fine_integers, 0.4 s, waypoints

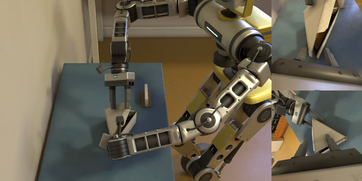R 501 41 880, 23 61 -75, 54 -73 -43, 58. L 554 122 789, -20 -73 -66, -81 50 -31, 52. Base. Camera 870 1052 1835, -30 -71 -63, -92 39 0
50099,4100,87997,-24243,-6189,-5374,5752,55383,12193,78890,10464,-22234,8472,5206,0,0,0

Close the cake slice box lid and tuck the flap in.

51562,3857,89111,-23962,-4958,-2840,5752,55389,12192,78884,10462,-22212,8478,4506,-9,-1,-1
